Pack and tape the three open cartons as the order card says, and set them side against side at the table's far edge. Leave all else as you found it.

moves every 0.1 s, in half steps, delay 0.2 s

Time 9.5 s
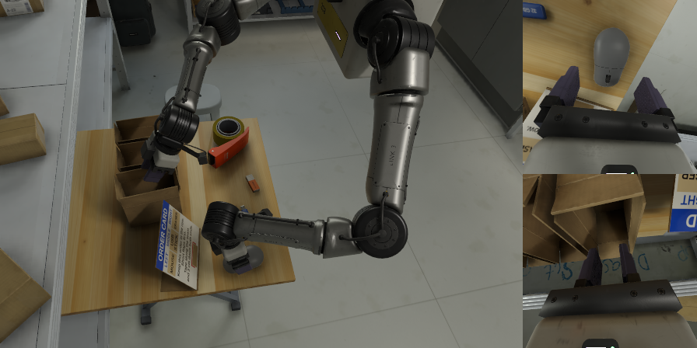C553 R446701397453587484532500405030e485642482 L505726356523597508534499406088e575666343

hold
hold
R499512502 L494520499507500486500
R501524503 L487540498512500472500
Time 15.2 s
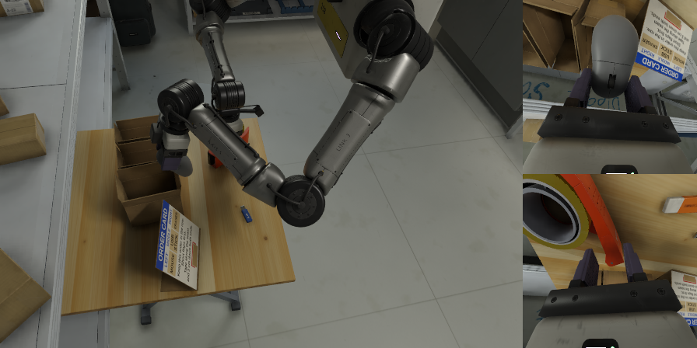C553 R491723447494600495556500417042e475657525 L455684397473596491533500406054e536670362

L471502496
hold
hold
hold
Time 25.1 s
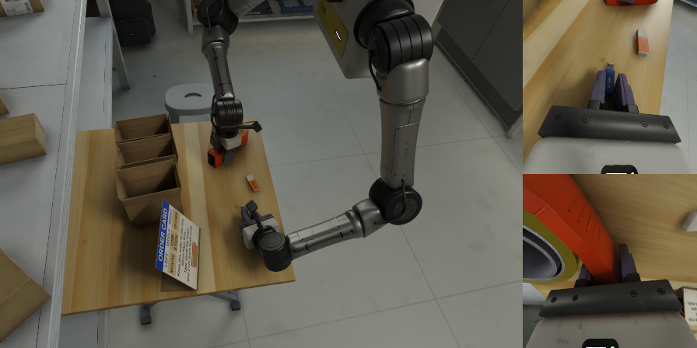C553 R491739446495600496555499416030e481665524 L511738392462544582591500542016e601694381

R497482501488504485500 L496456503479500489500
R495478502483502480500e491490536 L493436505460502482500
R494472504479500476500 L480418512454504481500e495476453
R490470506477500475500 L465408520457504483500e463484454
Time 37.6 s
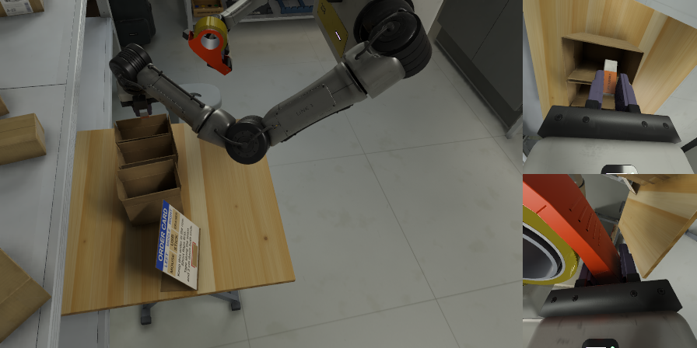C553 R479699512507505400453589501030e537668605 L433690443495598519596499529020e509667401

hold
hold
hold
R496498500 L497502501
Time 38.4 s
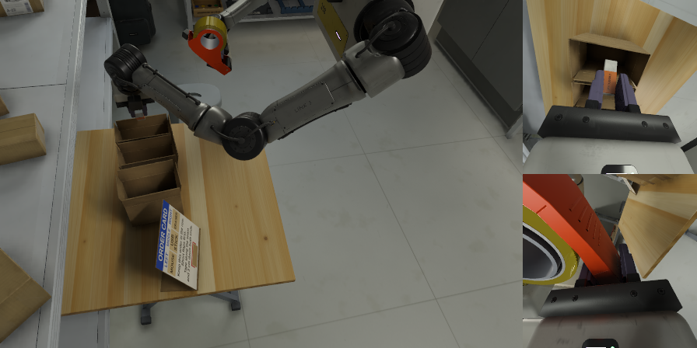C553 R479699512507505400454589501030e536668605 L432691443494598518596500529020e507664401

hold
L501528498487500495500
L501554498472502493500
L502566501467502490500
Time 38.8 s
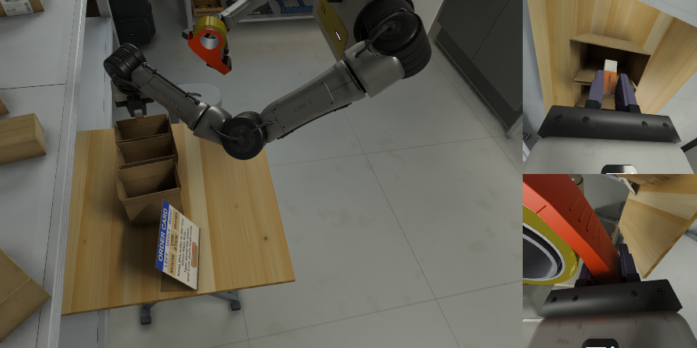C553 R479699513507505400454589501030e536668605 L431691443495598517596500529020e506664401

L500568500469500491500
L500576500480500495500
L500580500
L501576498
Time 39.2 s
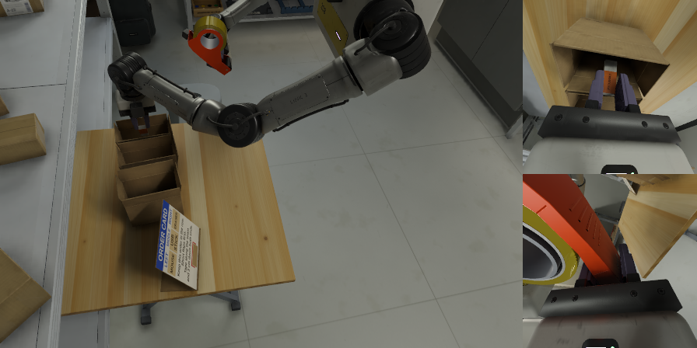C553 R479699513507505400454589501030e536668605 L431706443502600494596500529020e504663408

L500562500
L500542500
L499524502500500500513
L499512502
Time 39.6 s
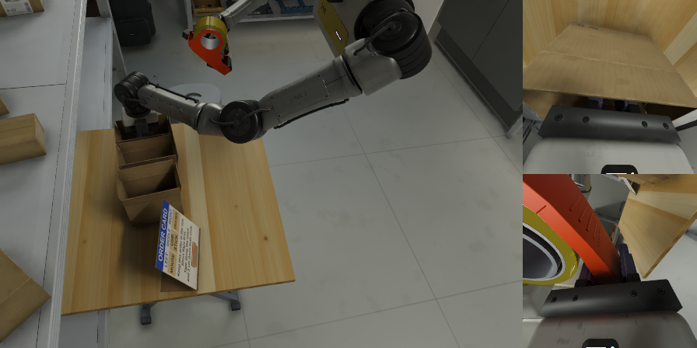C553 R479699512507505400454589501030e536668605 L432720442502600493596500529020e505665414

hold
hold
hold
hold
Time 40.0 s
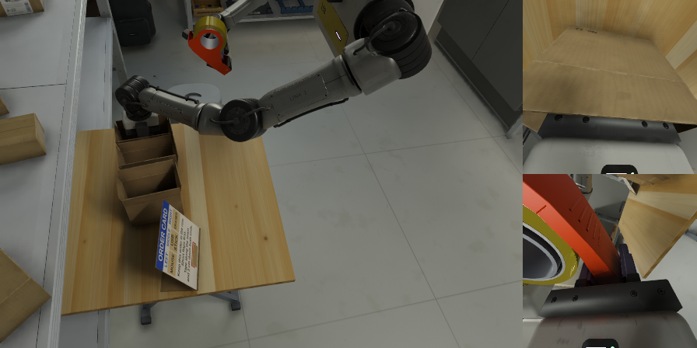C553 R479699513507505400454589501030e536668605 L432723443502600493596500529020e505665415

hold
hold
hold
hold
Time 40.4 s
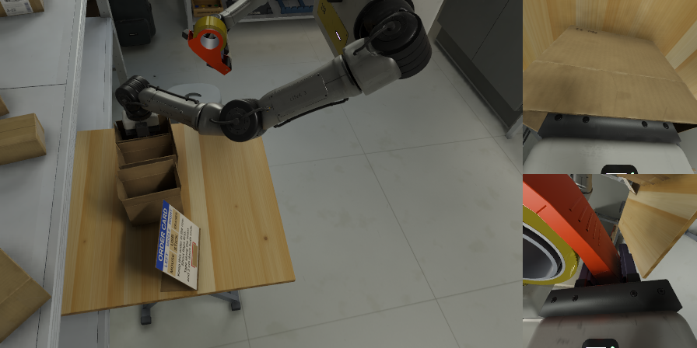C553 R479699513507505400454589501030e536668605 L432723443502600493596500529033e505665415

hold
hold
L501500498
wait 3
L500464500e496494482
L500426500502498501500e496490469
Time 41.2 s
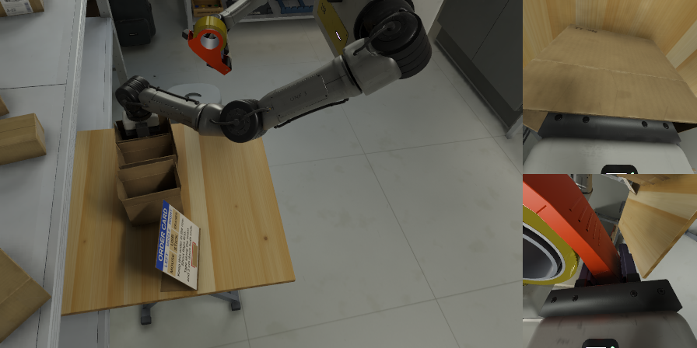C553 R479699512507505400454589501030e536668605 L432723442502600493596500529033e506666415

L498400499505498503500e494488463
L500398500507506504496
L506430501505536503500
L513470505502566501500
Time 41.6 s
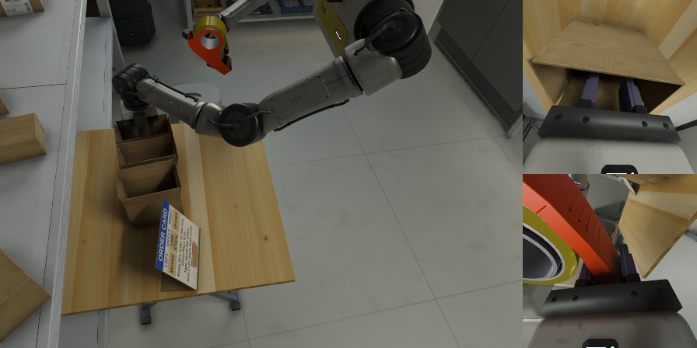C553 R479699513507505400454589501030e536668605 L432713443502600494596500529033e505664409

L517492506499580502500
L517494506500584504500
L516496504498584504500e501492467
L516496504497584501500e500488469
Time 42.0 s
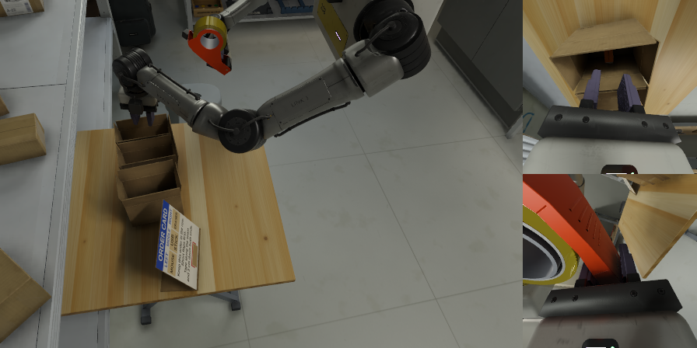C553 R479699513507505400454589501030e536668605 L434701443499600497600501496029e505663403

L515496505497582501500e500488473
L517498506496582503500e502490474
L517498506494582504500e499488475
L516498504492582503500
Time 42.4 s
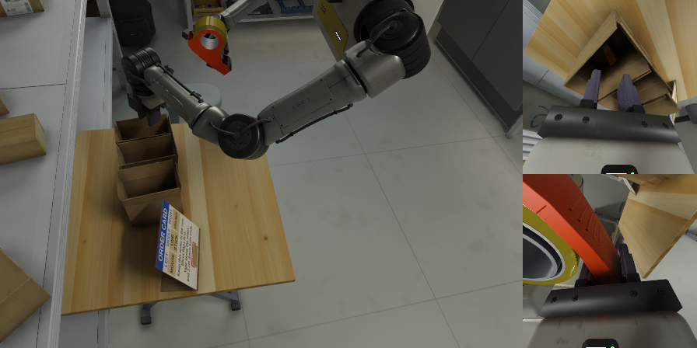C553 R479699512507505400454589501030e536668605 L437700444495600498578503438029e506661396

L515498505493584501500
R498498499 L515500505491582500500
L515502505490582502500
L516504504490582502500
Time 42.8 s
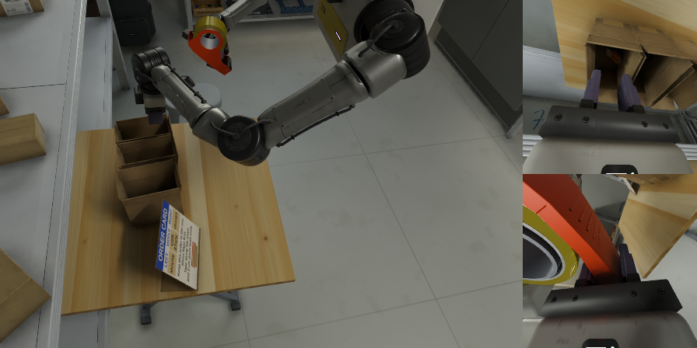C553 R479699512507505400454589501030e536668605 L442699445491600497520499402029e506659391

L516504504488582501500
L515504505488582501500e495478484
L517506506489584499500e493476483
L516506504487582498500
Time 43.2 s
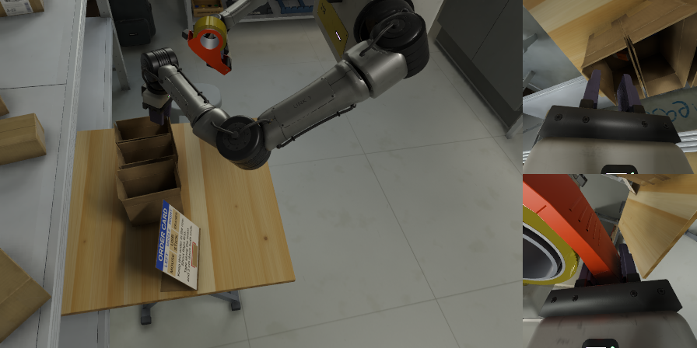C553 R479699512507505400454589501030e536668605 L445700446488599496459491409029e505656387

L518506505487582500500
L515506505488576501500
L510506503494548499500
L502502501498518499500
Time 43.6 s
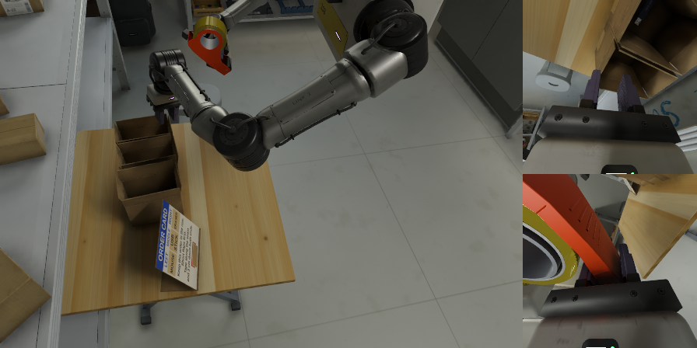C553 R479699512507505400454589501030e536668605 L449701448485599495414484451029e504651384

hold
hold
L500524500501498498500
L500548500
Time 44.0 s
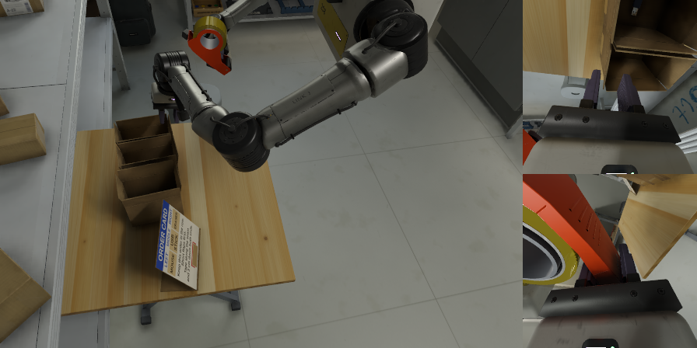C553 R479699512507505400454589501030e536668605 L450702448484599495406483471029e504650383

L500550500
L500536500
L500518500
L500506500
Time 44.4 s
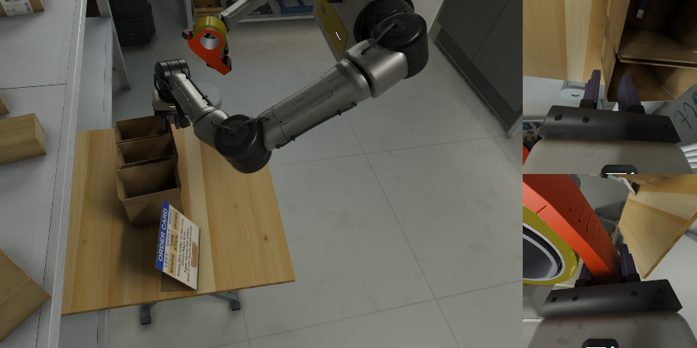C553 R479699512507505400454589501030e536668605 L450710448485599496406485471029e505654385

hold
L500500500498500499470
hold
L499498502500500500500
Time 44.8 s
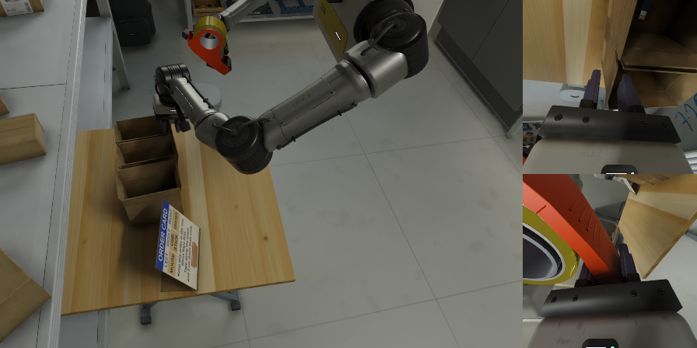C553 R479699512507505400454589501030e536668605 L450712448485599496406484471029e506655385

hold
hold
hold
hold
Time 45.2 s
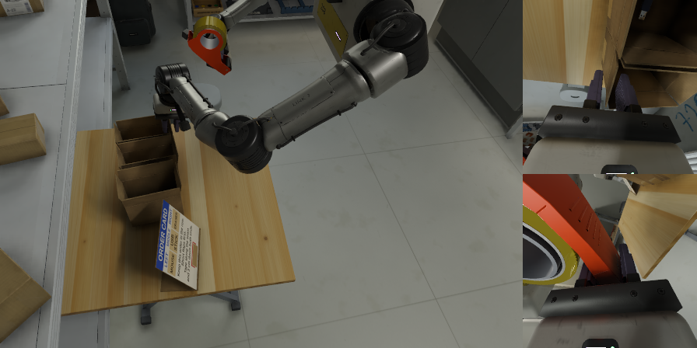C553 R479699512507505400454589501030e536668605 L450712448485599495406485471019e505655385

hold
L506500501
L537500515
L572500530
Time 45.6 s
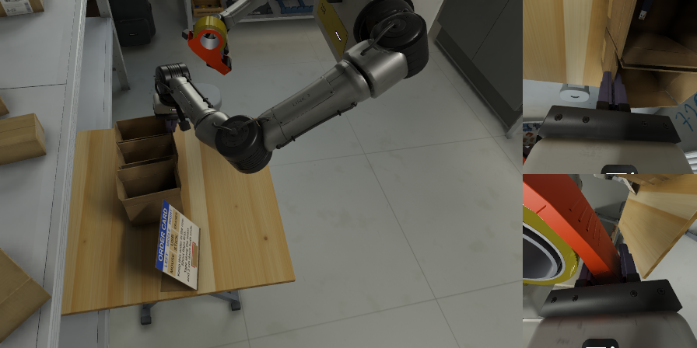C553 R479699512507505400454589501030e536668605 L450712448485599495406484471001e505655385

L591502537e514514489
L595502537500502500500
L592500535500504500500
L592500535501506498500
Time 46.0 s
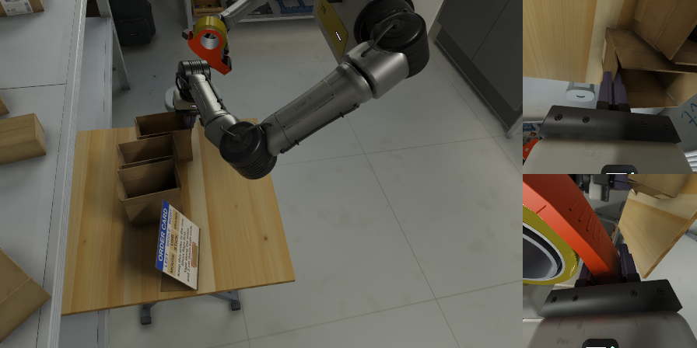C553 R479699512507505400454589501030e536668605 L466712454485599495406484471001e508657384

L593500534501508498500
R497498496 L594500532500512500500
R478490477500500496500 L594500532500514500500
R460480455501500489500 L593500529501516498500
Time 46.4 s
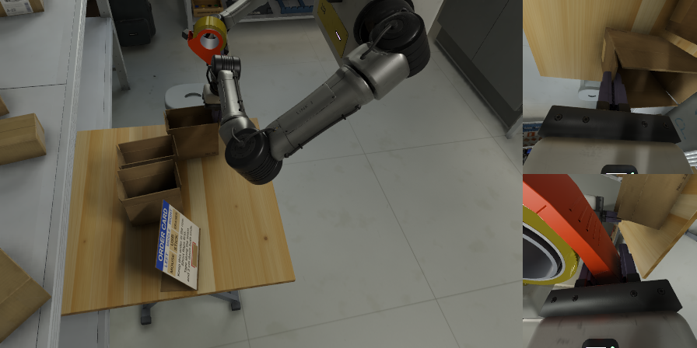C553 R479699512507505400454589501030e536668605 L486712461485599496404484476001e511662384

R452478440500500487500 L592500527501518498500
R454484436499500488500 L593500525500520500500
R465494433500500487500 L596502527500520500500e507520526
R475502429500502487500 L590500526500518500500
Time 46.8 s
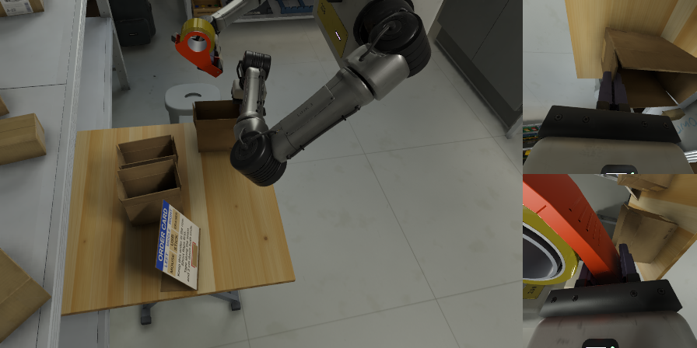C553 R472696504507505400460592501030e529671600 L504712467485599498402484486001e514667386

R485510427500502487500 L554500516501512498500
R493516425500500487500 L518500505
R500518424499500488500
R505516424498500490500
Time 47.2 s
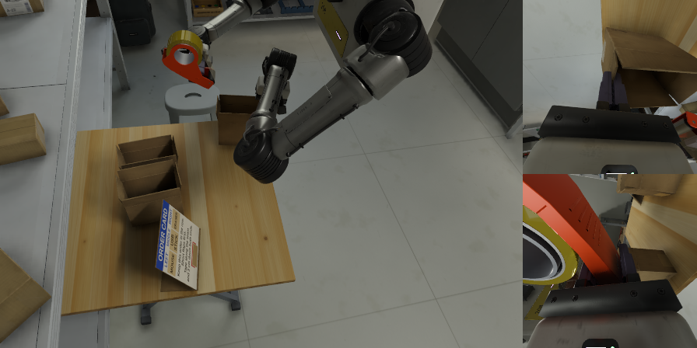C553 R466697487508504400471596501030e520676589 L522712472484599500401484499001e515671392

R513514426500500491500
R517512432500500491500
R512506459
hold
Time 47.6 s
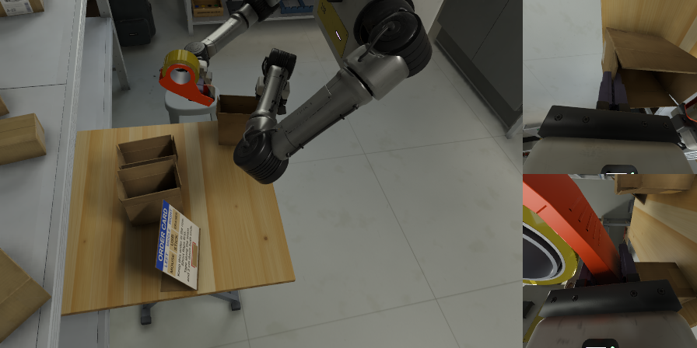C553 R467700472508503400478598501030e516682578 L521712472485599500401485499001e516671391

R499500502
R498500504
hold
hold
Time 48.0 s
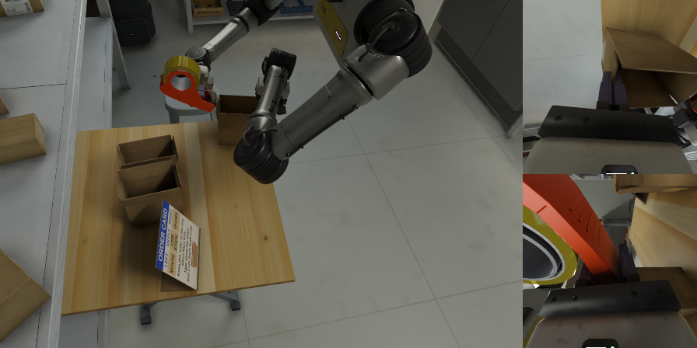C553 R469701467508503400480598501030e515684575 L521712472485599500401485499001e515671391

R503500499
R503500499
hold
hold
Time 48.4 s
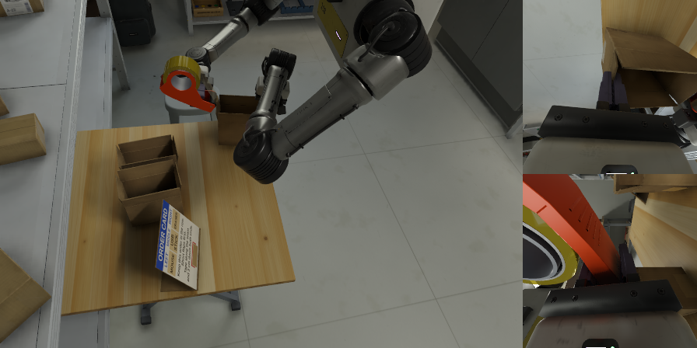C553 R469701467508503400480598501030e516684575 L521712472485599500401485499001e515671391

L500500500500500500540
L500500500500500500540
L500500500500500500540
L500500500500500500540
L500500500500500500540
L500500500500500500540
L500500500500500500534
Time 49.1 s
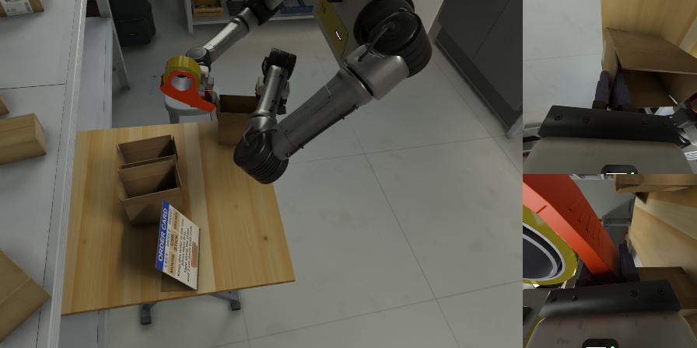C553 R469701467508503400480598501030e516684575 L521712472485599500401485499013e515671391

hold
hold
hold
hold
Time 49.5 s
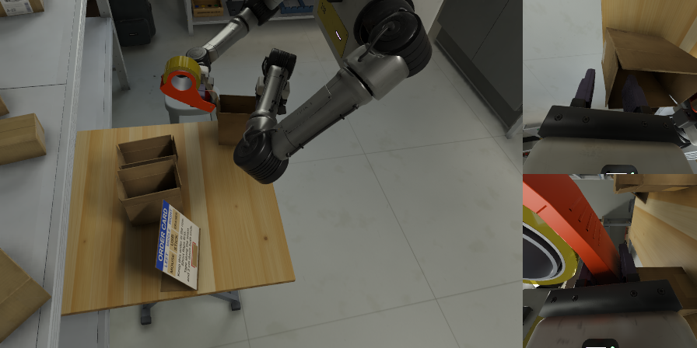C553 R469701467508503400480598501030e516684575 L521712472485599500401485499049e516671391

hold
R506500501500504500500 L489492499499500502500
R515502501500508500500 L471478499500500504500
R523502503500508500500 L461478498
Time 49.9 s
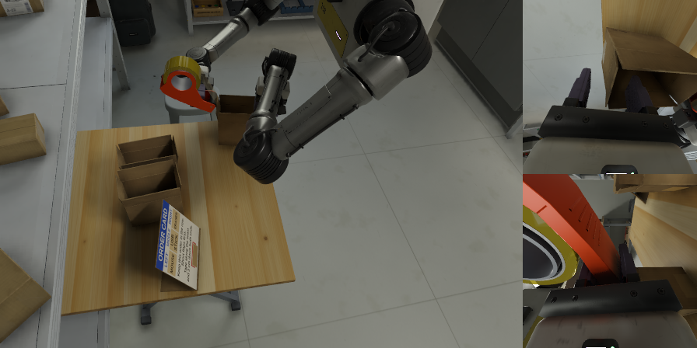C553 R469701467508503400480598501030e516684575 L522712472485599500401485499056e516671391

R526500502 L464490495
R527502500 L471504496
R530510499 L474512498
R527518500 L476516499
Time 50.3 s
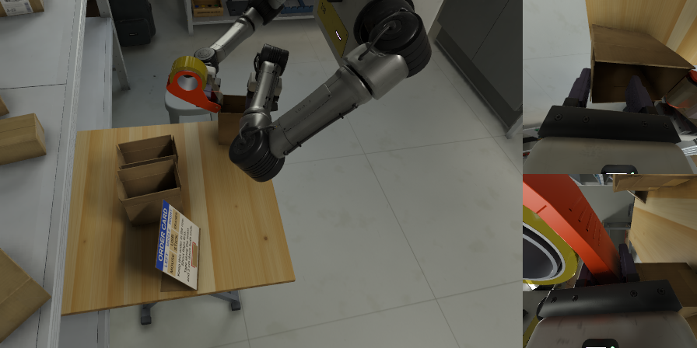C553 R473702467503503400480598502030e520684578 L515708471483599500401483499056e513668390

R520524501 L480520499
R511528501 L485524499
R504530500 L489528499
R501522498 L496522500
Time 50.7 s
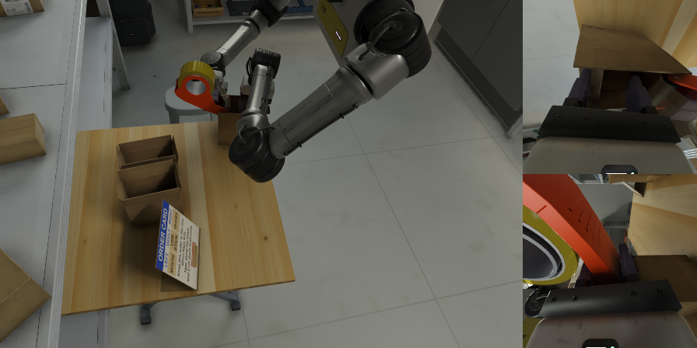C553 R479706467504503400480598502030e524686578 L509712471483599500401483499056e513667389

R500510500
hold
hold
hold
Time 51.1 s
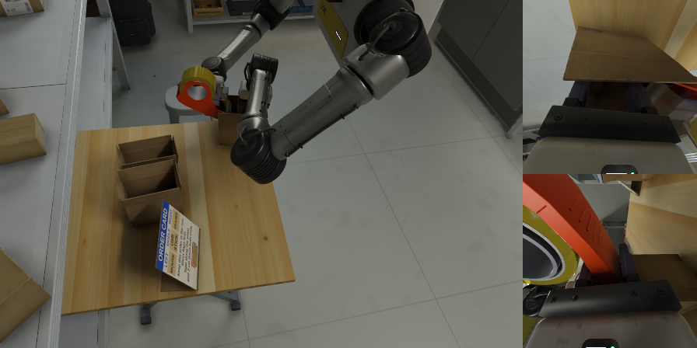C553 R480710467504503400481598502030e526688576 L508716471483599500401483499056e514669389

hold
hold
R491486500 L500498500
R484470501 L500492500
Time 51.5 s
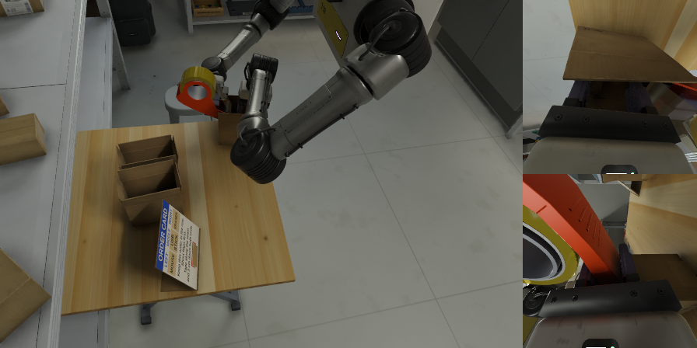C553 R480710467504503400481598502030e526688576 L508716471483599500401483499056e514669389

R478444509501500503500 L498480499
R477428522 L496470498499500502538
R487438547 L496468498
R497462572498500504500 L496472498
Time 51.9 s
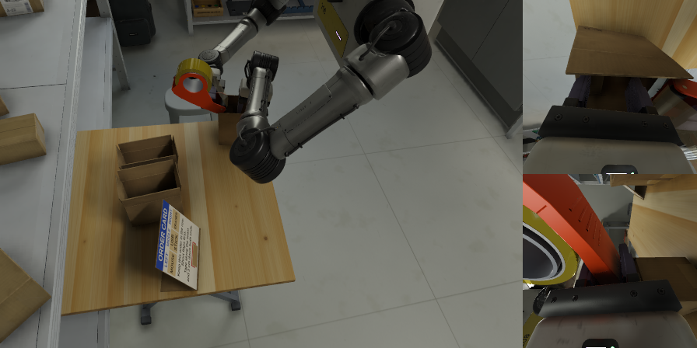C553 R476702468503503400480598502030e522685579 L508713471483598500402483499056e513668389

R506484586 L491484495501500494500
R510500586499500502500 L481494493501500489500
R515520568501500503500 L473498491499500488500
R515538546 L472498493499500488500
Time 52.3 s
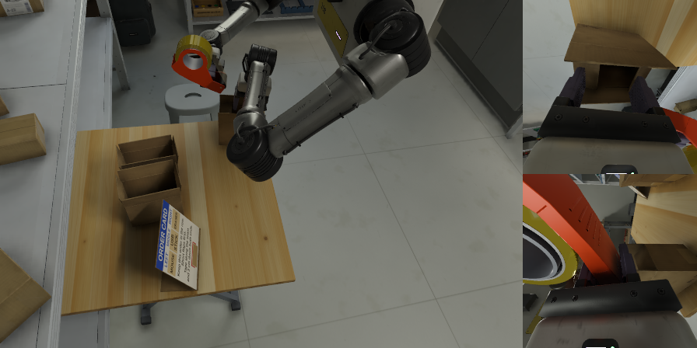C553 R476695484503503400478598502030e524678590 L507708470485599500401485499075e512665388

R511530522499500502500 L475498492499500488500
R506512505 L478500491501500489500
L483512494
R497500496 L492526498
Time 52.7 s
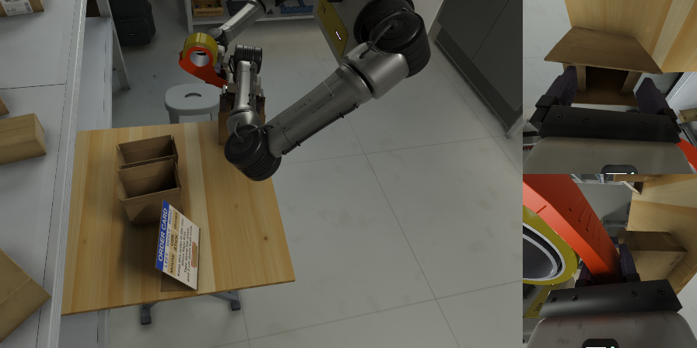C553 R479700493503503400477597502030e532676595 L501708468494600500400494499094e511663387

R497500487 L500536500
R501500476 L503538499
R500500464 L501532498
R499502462 L498524499
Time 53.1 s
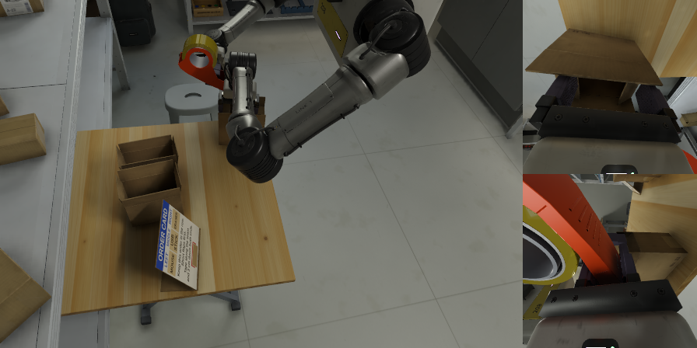C553 R478701491503503400477597502030e531677595 L500714468495600500400495499094e512664387

R500506464
R500508469 L502504501
R500516473
R498520477 L500496500
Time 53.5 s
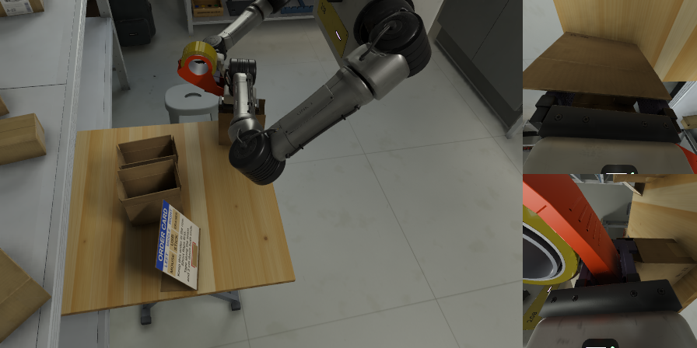C553 R478701484503503400477597502030e529680590 L500718468495600500400495499093e513666387

R501522485 L500474500
R502524492 L501450498498500499460
R499522497 L501436498498500499460e479470494
R498518499 L502434496503500499460
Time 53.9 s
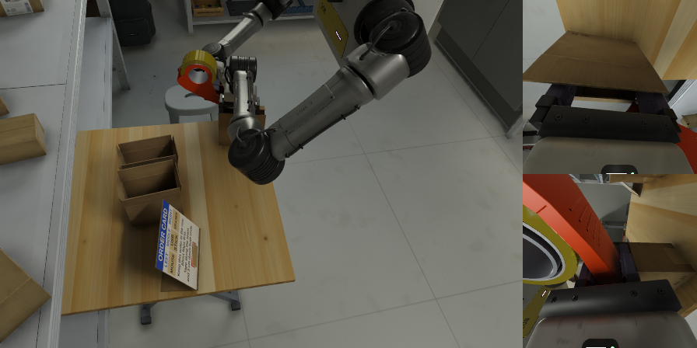C553 R479706479503503400477597502030e528683585 L500714467495600500400495499094e513666387

L502456492516500499500
L503480490530500499460
L506490488537500498460
L504490488538502499460
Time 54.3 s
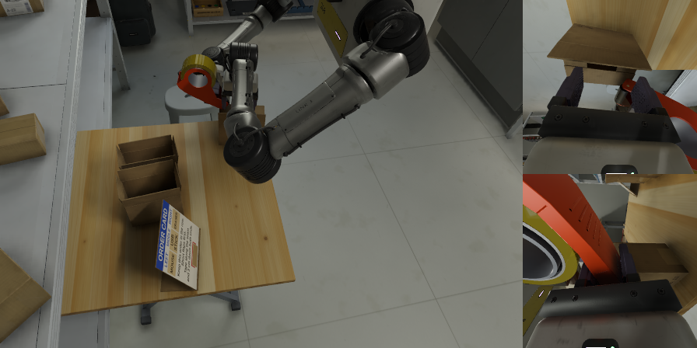C553 R478709479503503400477597502030e529684584 L500703467496600505400496499077e510661383

L502490487538502499460
L504492488537500498460
L505494487537500498460
L503496486536500500500
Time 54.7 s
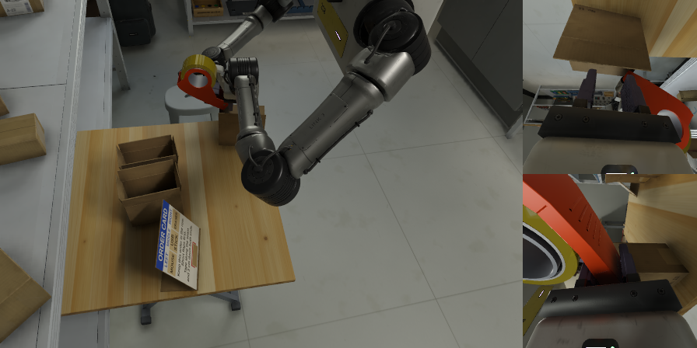C553 R478709479503503400477597502030e529684584 L501701464497594535400497498036e520663370

L503498486536500500500
L502500487538502499500
L500502487538502499500
L501502485537500498500
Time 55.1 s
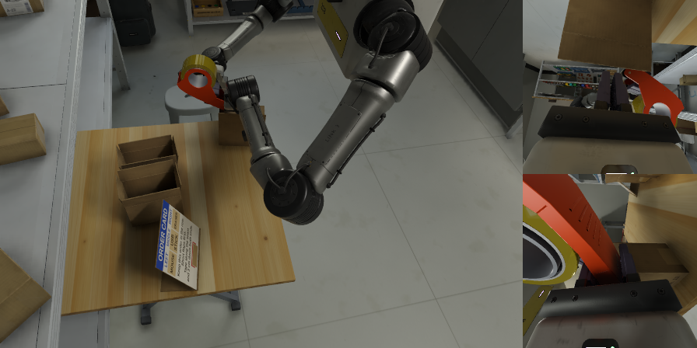C553 R478709479503503400477597502030e529684584 L502700461497581559400498498000e532664359

L503504486537500498500
L502506487538502499500
L501510494538500501500
L499512497536500500500
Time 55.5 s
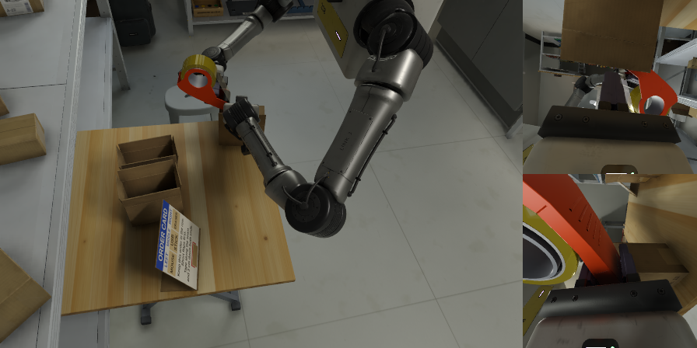C553 R478709479503503400477597502030e529684584 L502700458499561579400499499000e543664352

L502514501537502498500
L500512504534500499500
L500508522522500500500
L501504538e488520523
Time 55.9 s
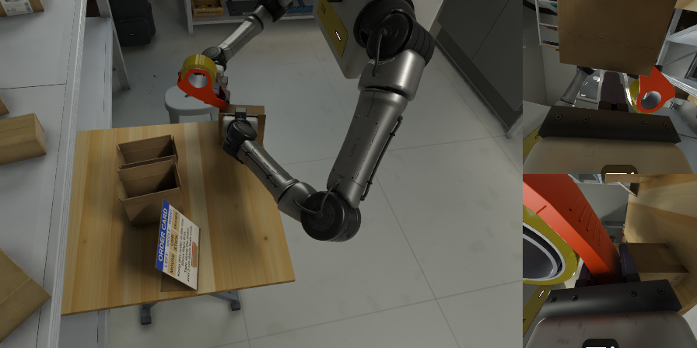C553 R478709479503503400477597502030e529684584 L502703457499540592400500499000e552670352

L503508547e477512522
L507514544
L512522542
L514524539
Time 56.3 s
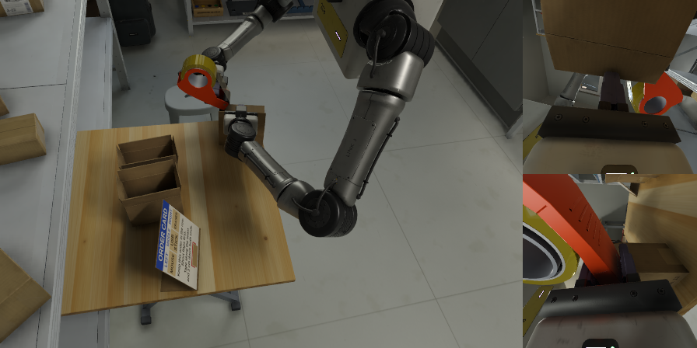C553 R478709479503503400477597502030e529685584 L502705465499531595400500499000e552675357

L513522536
R497498496501500503500 L510520530
R476486481501500512500 L504518518
R453476465500500522500 L502516505
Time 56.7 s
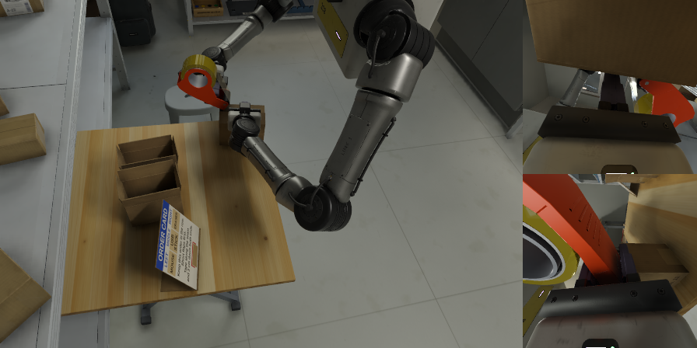C553 R478709479503503400477597502030e529684584 L505709473499531595400500499000e551679363

R444496451499500524500e458514450
R452534449499500524500e470524435
R481564466499500524500
R505574485500502522500
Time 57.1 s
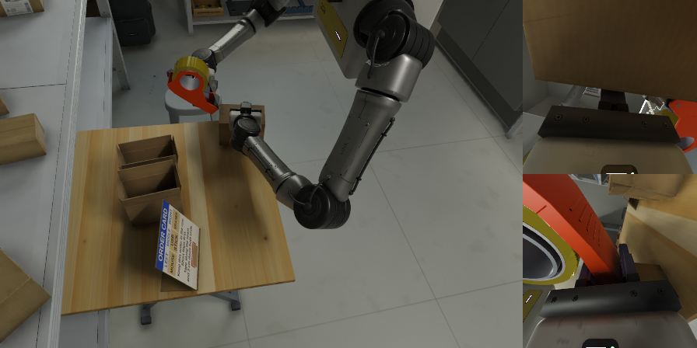C553 R469708471503504400463593502030e522686577 L505712475499530595400500499000e551681365

R512552499502502514500
hold
L499506497
hold
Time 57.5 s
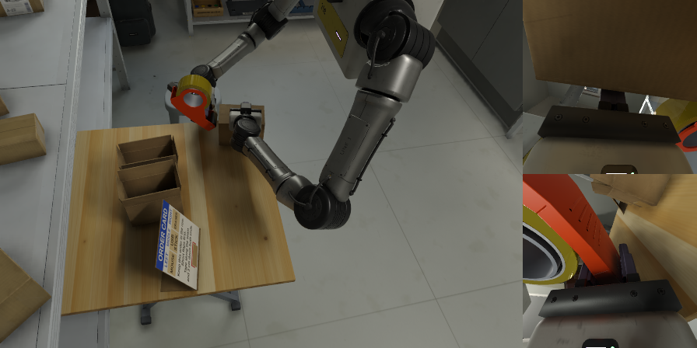C553 R469720468502504400451587502030e524692567 L506712475499530595400500499000e551681365

R503498499
R509498496499496502500
R514500494498494504500 L499508497
R512500495
